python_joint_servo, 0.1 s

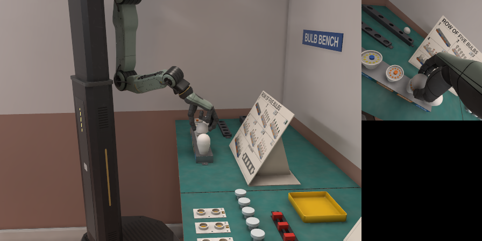R joints 77 -13 118 27 -80 -47, 261 -323 121, 0 0 -100, 87 -48 0, 48, tips 20 23 148, 31 90 150, 8 90 150, -13 52 67. Torso joints 790. Base. Camera -605 -1590 593, 49 83 -28, 86 -52 -2
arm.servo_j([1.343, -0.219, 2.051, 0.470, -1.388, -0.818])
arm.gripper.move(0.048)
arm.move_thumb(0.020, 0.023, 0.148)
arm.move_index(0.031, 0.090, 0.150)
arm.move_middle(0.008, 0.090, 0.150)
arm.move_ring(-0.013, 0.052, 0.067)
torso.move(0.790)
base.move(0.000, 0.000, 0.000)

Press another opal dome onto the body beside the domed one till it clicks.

arm.servo_j([1.347, -0.221, 2.045, 0.476, -1.378, -0.826])
arm.gripper.move(0.033)
arm.move_thumb(0.021, 0.034, 0.147)
arm.move_index(0.030, 0.083, 0.149)
arm.move_middle(0.008, 0.085, 0.148)
